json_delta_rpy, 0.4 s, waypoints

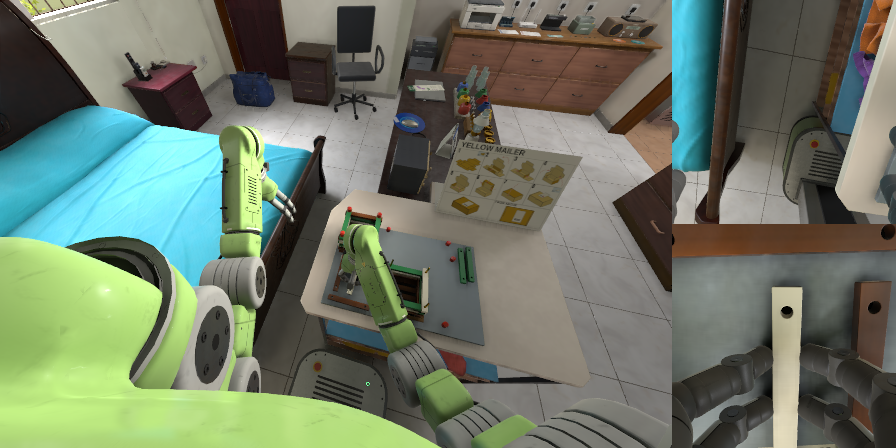R 413 42 27, 0 0 -100, 1 100 0, 14, tips 18 -13 147, 18 17 147, -18 16 147, -18 -15 147. L 470 348 214, 0 0 -100, 18 -98 0, 126, tips 18 74 147, 18 -74 147, -18 -74 147, -18 74 147. Base. Camera 102 22 776, 56 16 -81, 27 -96 0

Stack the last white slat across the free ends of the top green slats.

{"right": {"position": {"x": -0.6, "y": -4.1, "z": 46.1}, "rotation": {"roll": -0.2, "pitch": 0.0, "yaw": 0.0}, "grip": 0.00, "thumb": {"thumb_x": 0.0, "thumb_y": 10.6, "thumb_z": -4.4}, "index": {"index_x": 0.0, "index_y": -15.2, "index_z": -6.8}, "middle": {"middle_x": 0.0, "middle_y": -13.2, "middle_z": -6.0}, "ring": {"ring_x": 0.0, "ring_y": 14.7, "ring_z": -6.5}}, "left": {"position": {"x": 0.3, "y": -0.1, "z": 0.0}, "rotation": {"roll": 0.2, "pitch": 0.2, "yaw": -0.3}}, "base": {"forward": 0.1, "left": 0.0, "turn_left": 0.0}}
